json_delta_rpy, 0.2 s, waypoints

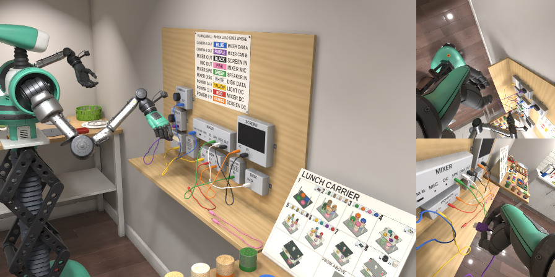R 488 -451 227, 25 2 -97, 8 -100 0, 8, tips 17 30 108, 18 61 110, 6 45 62, -10 44 56, -22 42 50. L 406 253 408, 35 -91 -21, -10 -25 96, 20, tips 15 -29 124, 21 -64 125, 4 -65 125, -12 -65 122, -28 -67 109. Base. Camera -285 -2025 737, 51 82 -28, 85 -53 1

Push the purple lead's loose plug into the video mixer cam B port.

{"right": {"position": {"x": 31.6, "y": 1.2, "z": 8.1}, "rotation": {"roll": 0.0, "pitch": -4.7, "yaw": 0.0}, "grip": 0.00, "thumb": {"thumb_x": 1.5, "thumb_y": 14.3, "thumb_z": -7.0}, "index": {"index_x": 2.8, "index_y": -14.8, "index_z": -8.2}, "middle": {"middle_x": 0.0, "middle_y": 0.0, "middle_z": 0.1}, "ring": {"ring_x": -0.1, "ring_y": 0.0, "ring_z": 0.1}, "little": {"little_x": 0.4, "little_y": 0.0, "little_z": 0.0}}, "left": {"position": {"x": 0.0, "y": -0.2, "z": 0.0}, "thumb": {"thumb_x": 0.1, "thumb_y": 0.2, "thumb_z": 0.0}, "index": {"index_x": 0.0, "index_y": -0.2, "index_z": 0.0}, "middle": {"middle_x": 0.0, "middle_y": -0.1, "middle_z": 0.0}, "ring": {"ring_x": 0.0, "ring_y": 0.1, "ring_z": 0.0}, "little": {"little_x": 0.1, "little_y": 0.2, "little_z": 0.0}}, "base": {"forward": -0.1, "left": 0.0, "turn_left": 0.0}}
